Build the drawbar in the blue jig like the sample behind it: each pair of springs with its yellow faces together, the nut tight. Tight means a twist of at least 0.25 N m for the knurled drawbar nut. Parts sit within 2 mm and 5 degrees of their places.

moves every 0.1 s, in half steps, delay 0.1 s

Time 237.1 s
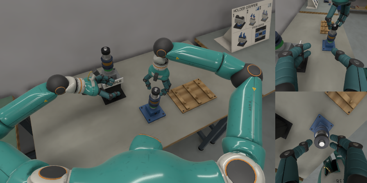C552 R523657376500600500595500468045t500468646i512531646m488531646e593607350 L475650370574554540548500412054t500536646i512466646m488465647e376640302

R500502500500394500500
R500500500500394502500
R500500500500394502500
R500500500502394500500
R500500500502396500500
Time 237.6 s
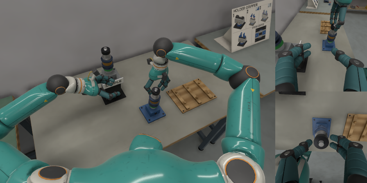C552 R523657376500600500578500562045t500468646i512531646m488531646e592610351 L475650370574554540548500412054t500536646i512466646m488465647e376640302

R500500500500396500500
R500500500500394500500
R500500500500394502500e500502500
R500500500500394502500
R500500500500394500500
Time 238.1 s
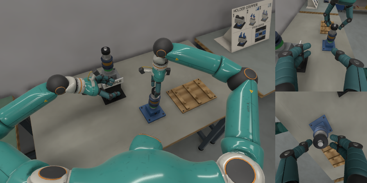C552 R523657376500600500490500600045t500468646i512531646m488531646e592612351 L475650370574554540548500412054t500536646i512466646m488465647e376640302

R500502500500396500500
R500500500500402500500t500504500i500497501m500497501
R500498500500440500500t500512500i500489501m500489501
R500500500500480500500t500512500i500489500m500489500
Rt500502499i500500499m500500499
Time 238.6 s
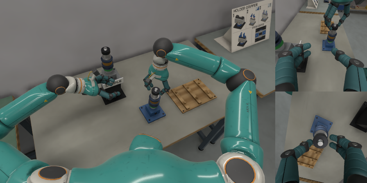C552 R523657376500600500418500558040t500471646i512528647m488528647e592614351 L475650370574554540548500412054t500536646i512466646m488465647e376640302

Rt500507497i500498498m500498498
Rt500516493i500492496m500492496
Rt500521492i500487496m500487496
R500498502500508500500
R498498501500546500500t500522492i500486496m500486496
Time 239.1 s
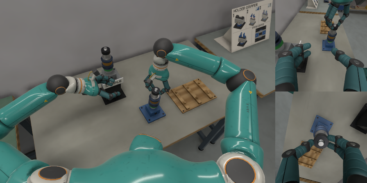C552 R524657376500600500418500557032t500474645i512523645m488523645e592614351 L475650370574554540548500412054t500536646i512466646m488465647e376640302

R498498501500586500500
R498498501500604500500
R498498501500606500500
R497498503500606498500
R497498503500608498500
